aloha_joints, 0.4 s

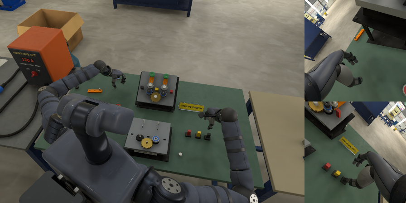R joints 53 48 -38 105 63 -80 10, 570 -225 134, 0 0 -100, 87 50 0, 48, tips 15 15 124, 24 78 126, 6 78 125, -10 40 65, -21 39 59. L joints 48 65 -45 92 68 -60 11, 591 399 66, 0 -1 -100, -99 17 0, 48, tips 15 -15 124, 24 -78 125, 7 -78 125, -10 -40 66, -21 -39 59. Torso joints 671. Base. Camera -102 -259 938, 58 33 -74, 53 -85 4
[0.841, 1.136, -0.778, 1.609, 1.182, -1.048, 0.198, 0.50, 0.015, -0.015, 0.124, 0.024, -0.078, 0.125, 0.007, -0.078, 0.125, -0.010, -0.040, 0.066, -0.021, -0.039, 0.059, 0.929, 0.834, -0.665, 1.834, 1.107, -1.400, 0.182, 0.50, 0.015, 0.015, 0.124, 0.024, 0.078, 0.126, 0.006, 0.078, 0.125, -0.010, 0.040, 0.065, -0.021, 0.039, 0.059, 0.671, 0.000, 0.000, 0.000]

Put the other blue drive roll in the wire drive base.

[0.980, 0.977, -0.828, 1.229, 1.067, -1.035, 0.214, 0.50, 0.015, -0.015, 0.124, 0.024, -0.078, 0.125, 0.007, -0.077, 0.125, -0.010, -0.040, 0.065, -0.021, -0.040, 0.059, 0.931, 0.834, -0.664, 1.834, 1.109, -1.403, 0.183, 0.50, 0.015, 0.015, 0.124, 0.023, 0.079, 0.125, 0.006, 0.078, 0.125, -0.010, 0.040, 0.065, -0.021, 0.039, 0.059, 0.669, 0.000, 0.000, 0.000]
